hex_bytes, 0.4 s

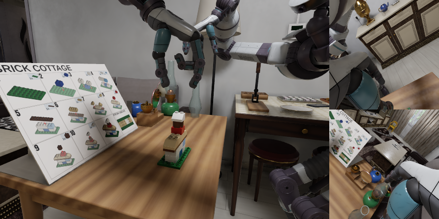R 176 -71 978, 0 100 0, -100 0 8, 119, tips 21 -14 152, 30 130 154, 6 130 155. L 35 34 458, 1 100 -2, -96 2 29, 28, tips 21 -24 153, 22 -92 154, 9 -54 93. Camera 1024, 0 23 97, 100 -1 0

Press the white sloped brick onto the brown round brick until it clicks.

done
